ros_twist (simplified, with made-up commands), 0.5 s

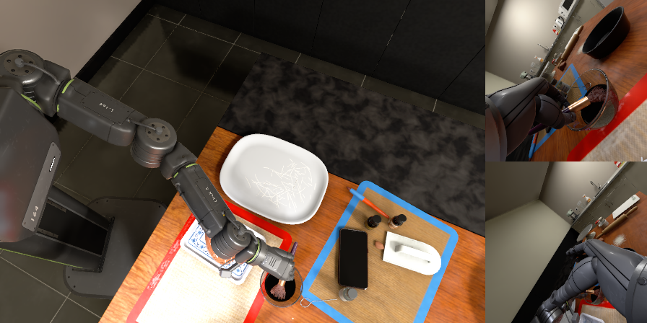R 505 -298 295, 29 95 9, 96 -29 -3, 81, tips 13 -10 103, 18 89 104, 3 90 105, -11 90 102, -24 88 86. L 682 -121 58, 35 8 -93, -84 47 -27, 3, tips 14 -29 104, 13 -52 105, 5 -38 53, -9 -36 47, -18 -35 43. Camera 600 -218 924, -5 42 -91, 100 7 -2

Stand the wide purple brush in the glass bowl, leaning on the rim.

right_twist: {linear: {x: 0.000, y: 0.000, z: 0.000}, angular: {x: 0.00, y: 0.00, z: 0.00}}
right_gripper: {position: 0.081}
right_thumb: {thumb_x: 0.000, thumb_y: 0.000, thumb_z: 0.000}
right_index: {index_x: 0.000, index_y: 0.000, index_z: 0.000}
right_middle: {middle_x: 0.000, middle_y: 0.000, middle_z: 0.000}
right_ring: {ring_x: 0.000, ring_y: 0.000, ring_z: 0.000}
right_little: {little_x: 0.000, little_y: 0.000, little_z: 0.000}
left_twist: {linear: {x: 0.000, y: 0.000, z: 0.001}, angular: {x: 0.00, y: 0.00, z: 0.00}}
left_gripper: {position: 0.006}
left_thumb: {thumb_x: -0.004, thumb_y: 0.030, thumb_z: 0.010}
left_index: {index_x: -0.005, index_y: -0.032, index_z: 0.010}
left_middle: {middle_x: 0.000, middle_y: 0.000, middle_z: 0.000}
left_ring: {ring_x: 0.000, ring_y: 0.000, ring_z: 0.000}
left_little: {little_x: 0.000, little_y: 0.000, little_z: 0.000}
